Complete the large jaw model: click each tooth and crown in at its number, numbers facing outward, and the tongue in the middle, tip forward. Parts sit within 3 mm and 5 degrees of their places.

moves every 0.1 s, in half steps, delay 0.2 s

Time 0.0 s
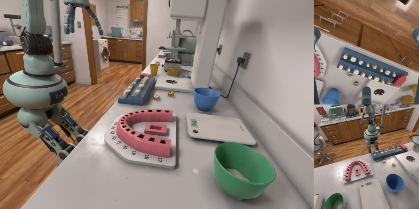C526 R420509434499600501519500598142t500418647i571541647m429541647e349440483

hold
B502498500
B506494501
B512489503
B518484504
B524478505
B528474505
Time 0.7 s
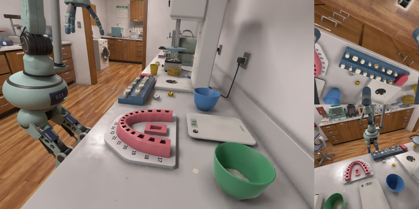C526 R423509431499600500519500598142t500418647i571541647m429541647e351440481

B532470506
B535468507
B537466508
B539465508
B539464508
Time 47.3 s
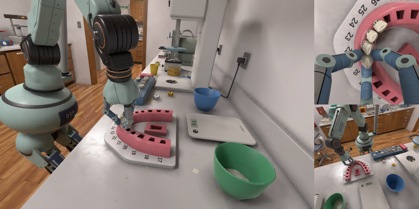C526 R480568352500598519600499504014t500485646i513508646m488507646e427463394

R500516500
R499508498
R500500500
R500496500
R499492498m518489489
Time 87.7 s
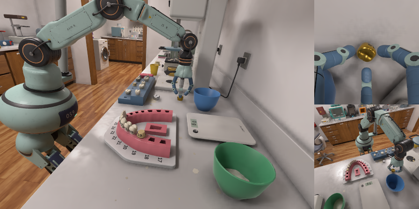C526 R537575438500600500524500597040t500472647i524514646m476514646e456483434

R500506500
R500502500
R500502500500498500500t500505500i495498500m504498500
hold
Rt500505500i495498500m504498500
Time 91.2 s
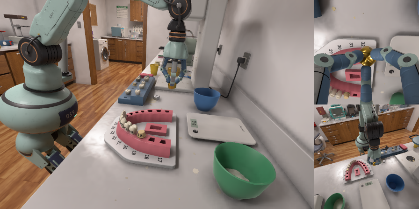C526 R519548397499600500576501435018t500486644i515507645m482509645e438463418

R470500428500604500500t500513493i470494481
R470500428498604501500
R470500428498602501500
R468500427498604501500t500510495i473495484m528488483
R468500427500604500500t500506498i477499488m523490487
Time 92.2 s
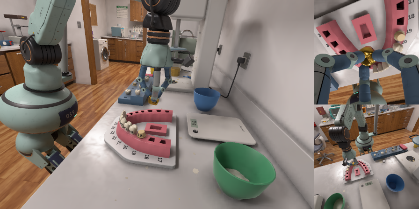C526 R502548358499600501412499453015t500488643i512511644m484505644e432462403

R474510443498584501500i491493495m509497497
R480518456498566501500t500495505i506503506m494506507
R485524468498546501500t500496505i506503506m495505507
R494518484500524500500t500498503i503502504m497504505
Rt500503501i499499502m501500502
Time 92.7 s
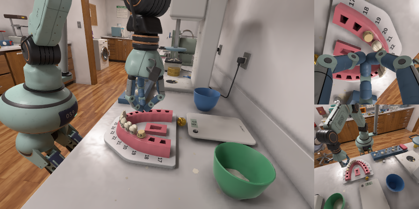C526 R495551343498600501404498527003t500489644i507504643m492503643e431465396

R500500500t500505500m504498500
Rt500505500i496498500m504498500
R500500500500500500500t500505500i496497500m505498500
Rt500504500i496497500m504497500
Rt500505497i493496496m507496496
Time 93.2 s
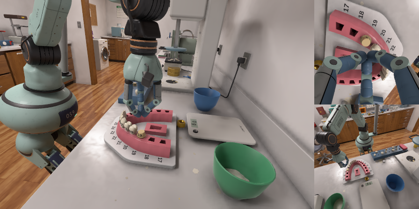C526 R494552341499600501406498534001t500492647i508505647m492504647e431466394

R504500505500494500500t500504498i495497497m505497497
R512500511500480500500t500500499i499499498m501499498
R523500520500462500500t500495499i504502499m496502499
R534502534500442500500t500493499i505503499m495503499
R544500541502428499500i505503500m495503500
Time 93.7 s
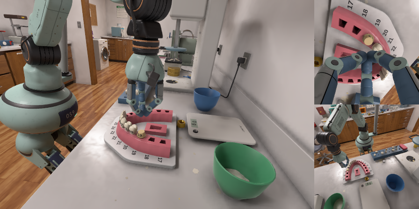C526 R496552343498600501403498524000t500492647i507504647m493504647e431466395

R549500547500416497500
R553500552499410498500
R554500553499406498500
R556504552502406499500
R556510552502408499500
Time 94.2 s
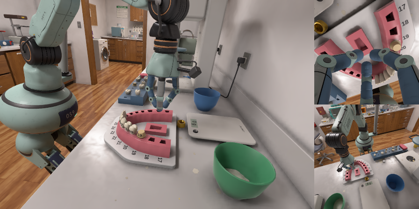C526 R509553355499600500412499452013t500486646i512507647m488507647e437469399

R553520552500410500500
R548534546499416498500
R541548538499428498500
R532560531500446500500
R523556520502464499500
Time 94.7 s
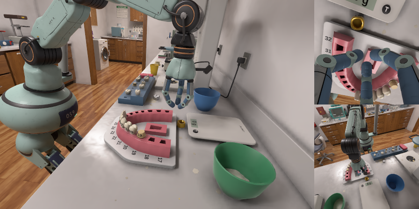C526 R523558368499600500476500403013t500486646i513507647m488507647e445476403

R511532509
hold
hold
R499500498500500500500
R502502499500498500500
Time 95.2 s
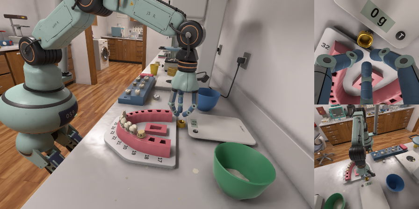C526 R527567372500600500498500400013t500486646i513507647m488507647e449481404

R505506496500492500500
R509512495500490500500
R512518492
R510522494
R506524498
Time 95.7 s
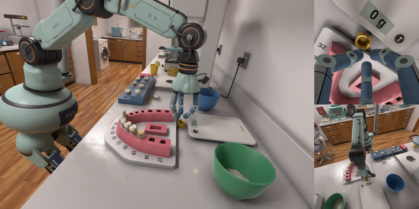C526 R528569371500600500503500400013t500486646i513507647m488507647e450483403

R502524499
R500524500
R500520500
R500516500
R500512500
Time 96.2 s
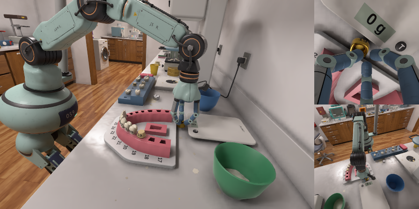C526 R529576371500600500503500400013t500486646i513507647m488507647e452487402

R500510500
R500508500
hold
R500502500
Rt500504500i496498500m504497500
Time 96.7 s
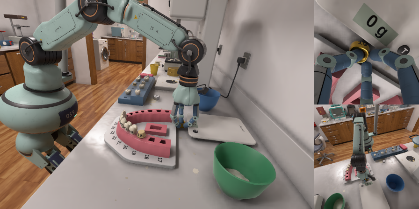C526 R529578370500600500503500400013t500486646i512507646m488507647e453488402

hold
Rt500504501i496498500m505497500
Rt500504501i496497500m505498500
Rt500501500i498499499m503499499
Rt500504497i493496496m507496495
Rt500508494i488493492m512492491
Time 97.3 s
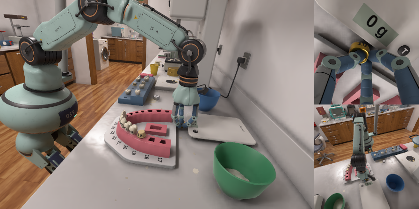C526 R529578370500600500503500400005t500490648i509505647m491505648e453488402

Rt500510494i487492492m513492491
Ri489493492m511492492
Ri489493493
hold
Ri490493493m511493493
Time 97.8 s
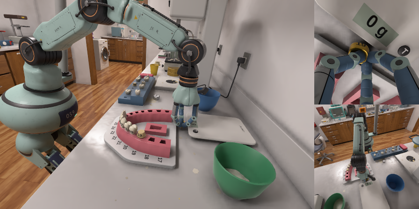C526 R529579370500600500503500400001t500490646i507504645m493504646e453488402

hold
hold
R500496500
R500492500
R500486500t500510494m510492493
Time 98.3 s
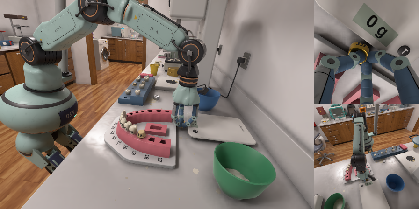C526 R529579370500600500503500400001t500490646i507504645m493504646e453488402

R500480500
R500472500
R500466500
R500460500
R498458501
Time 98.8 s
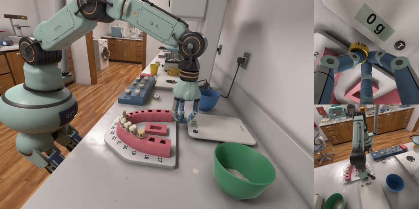C526 R529573371500600500503500400001t500490646i507504645m493504646e452486403

R500462500
R500470500
Ri491493494m509491494
R500496500
hold
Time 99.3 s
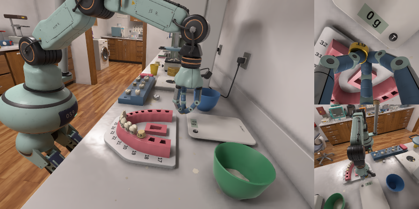C526 R529564371500600500503500400001t500490646i507504645m493504646e450483403

hold
R498500489
R496500477
R494498463
R493496453
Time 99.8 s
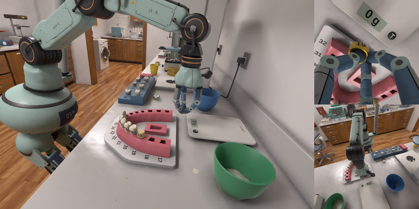C526 R529563369500600500503500400002t500490646i507504645m493503646e450483403

R490496440500502500500
R487496430
R481496421500502500500
R479498418t500511494i492492494m509491493
R473498417497502500500
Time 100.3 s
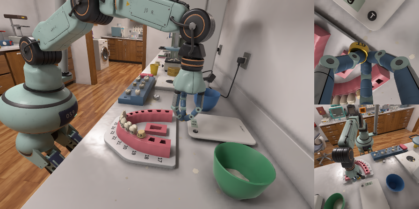C526 R526562354500600501502501400002t500490646i507504645m493503646e450488396

R470500417
R467500420500502500500
R465502420500504500500
R462502422
R456504425
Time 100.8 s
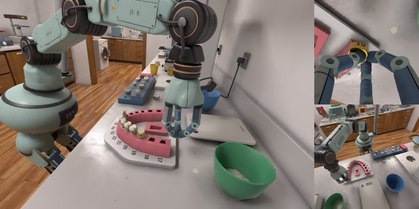C526 R519562333500600500501500400002t500489646i507503645m493503646e448497384

R451506429500502500500
R447508430
R444510435498502501500
R439512442498502501500
R433512450500502500500
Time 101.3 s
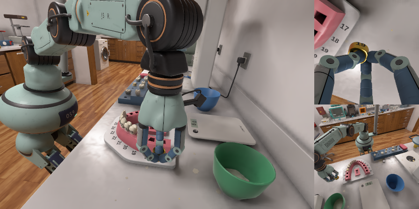C526 R505564311500600500498500400002t500489646i507503645m493503646e443504372

R426514458500502500500
R427518471
R432518482498502501500
R438516493
R448514501500502500500i493493495
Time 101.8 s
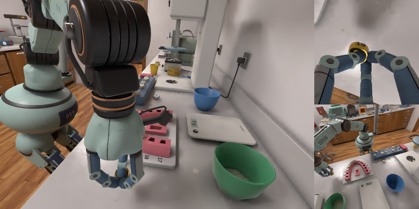C526 R486568300500600500496500400002t500489646i507503645m493503646e434494368

R460514506
R470512505
R484516503
R496524501
R501526502
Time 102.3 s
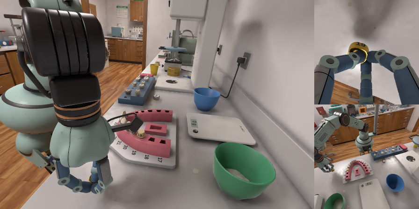C526 R475572301500600500495500400002t500489646i507503645m493503646e428484370

R501522502
R500518500
R500514500m508490494
R500510500
R500506500
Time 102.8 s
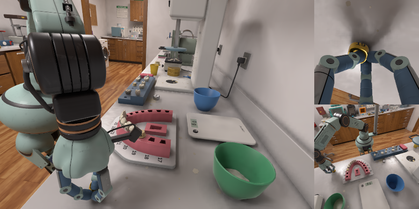C526 R474578301500600500495500400002t500489646i507503645m493503646e428486369

R500504500
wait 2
Rt500506497i497496498m504495497
Rt500499500i499500500m501500500
Rt500498500i502501500m498501500
Rt500497500i503501500m497501500
hold
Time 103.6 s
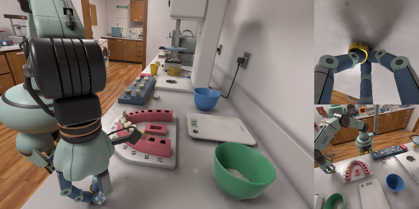C526 R474579301500600500495500400003t500489646i507504646m492503646e428486369

hold
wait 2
R500498500t500498501
R500494500
R500488500i501501500m498502500
R500482500t500501500i502502500
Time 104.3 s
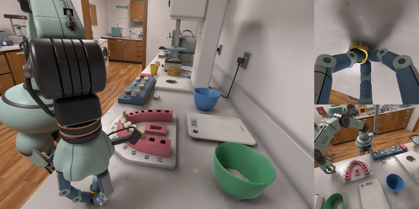C526 R474579301500600500495500400009t500486646i510505646m489504646e428486369

R500474500t500501500m498502500
R499468498t500500501m499502500
R495466497i501501501
R490468495t500499500
R490476495
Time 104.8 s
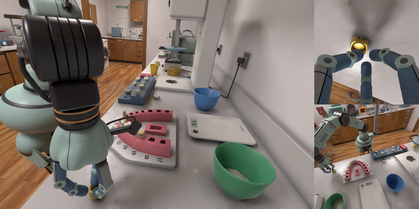C526 R474572301500600500495500400013t500486647i512507646m487507646e428484370

R492484497
hold
R497498500
hold
hold
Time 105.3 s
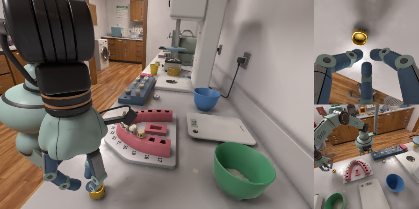C526 R472568300500600500495500400014t500485646i513507647m487507646e426482370

R499506514512508495500t500494500i506503500m494503500
R496510530524518487500t500485500i513508500m486508500
R496516544534528478500
R498518555545538472500
R503516556552546468500i504502500
R508510552557552461500
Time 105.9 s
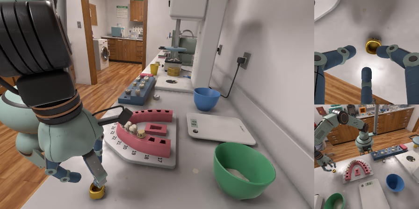C526 R472570308513598518481520404040t500471647i524514647m476514646e423481369

R512502535557558459500
R510496518554560458500
R506492495551562458500
R502492477547564457500
R493494461541562459500
